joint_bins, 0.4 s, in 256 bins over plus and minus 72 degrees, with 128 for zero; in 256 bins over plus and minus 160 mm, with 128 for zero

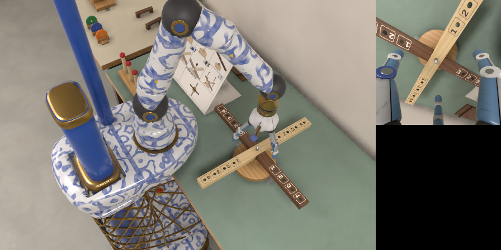R joints 30 13 -9 125 2 43 -130, 341 -215 152, -1 0 -100, 0 100 0, 142, tips 0 -82 147, 71 41 147, -71 41 146. Torso joints 585. Base. Camera -178 -639 1103, 29 51 -81, 85 -52 -2

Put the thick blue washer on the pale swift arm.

128 128 128 128 128 128 128 255 128 128 128 128 128 128 128 128 128 128 93 124 128
